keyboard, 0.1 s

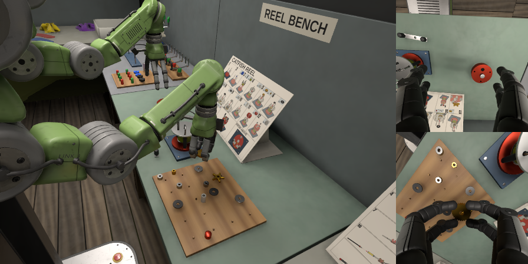R 41 477 562, 1 100 -1, 30 1 96, 13, tips 19 -15 131, 18 14 131, -18 14 131, -18 -15 131. L -152 388 923, 0 100 0, -44 0 90, 126, tips 18 74 147, 18 -74 147, -18 -74 147, -18 74 147. Base. Camera 588, 3 57 82, 100 -6 0

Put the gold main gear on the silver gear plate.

R> a10 r8 w20 e6 x13
